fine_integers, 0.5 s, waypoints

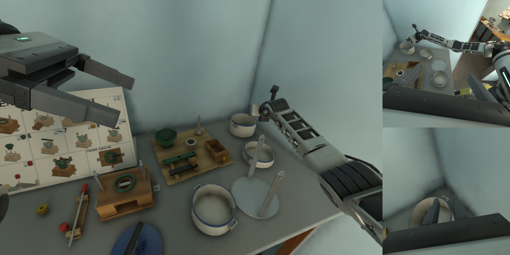R 756 -362 109, 84 -15 -52, -18 -98 0, 32. L 345 82 374, 8 -88 -47, -100 -9 0, 110. Base. Head -4 34. Camera 128 -6 461, 83 -6 -56, -7 -100 0
75607,-36208,10890,26525,-2347,14937,3195,34532,8221,37406,16360,-15052,9881,11000,0,0,0,-714,5939

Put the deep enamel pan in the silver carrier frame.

75646,-36301,6399,26551,-2216,14952,3195,34526,8220,37406,16359,-15052,9882,11000,-16,0,0,-723,5945
